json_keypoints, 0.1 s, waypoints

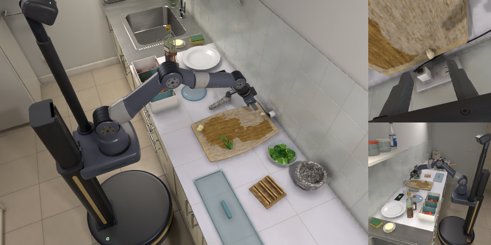R 798 -81 114, 49 -10 -86, 19 98 0, 49. Base. Camera 118 -925 1226, 21 60 -77, 93 -37 -4
{"arm": {"points": [739.1, -69.2, 217.7, 791.9, -114.5, 114.1, 804.9, -46.8, 114.0]}, "base": [0.0, 0.0, 0.000]}

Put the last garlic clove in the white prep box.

{"arm": {"points": [769.8, -79.3, 180.5, 823.9, -122.3, 77.1, 835.6, -58.2, 77.1]}, "base": [0.0, 0.4, 0.000]}
